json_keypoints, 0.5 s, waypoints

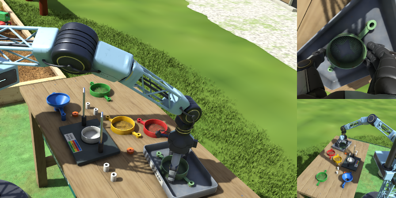R 780 486 790, 0 0 -100, -30 96 0, 124, tips 0 -74 176, 30 69 178, 0 73 178, -30 68 178. Base. Camera 1096 -392 1652, -41 75 -52, 83 54 12
{"arm": {"points": [779.6, 486.8, 909.8, 801.1, 417.4, 790.1, 758.3, 555.2, 789.5], "thumb": [0.0, -74.3, 175.6], "index": [30.3, 69.2, 178.3], "middle": [0.0, 73.2, 177.8], "ring": [-30.3, 68.4, 178.1]}, "base": [0.0, 0.0, 0.000]}

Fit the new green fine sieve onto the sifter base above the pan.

{"arm": {"points": [779.7, 487.2, 927.2, 801.4, 417.1, 807.5, 758.3, 556.2, 806.8], "thumb": [0.0, -75.2, 175.7], "index": [30.3, 72.8, 178.1], "middle": [0.0, 74.0, 178.3], "ring": [-30.3, 72.6, 177.9]}}
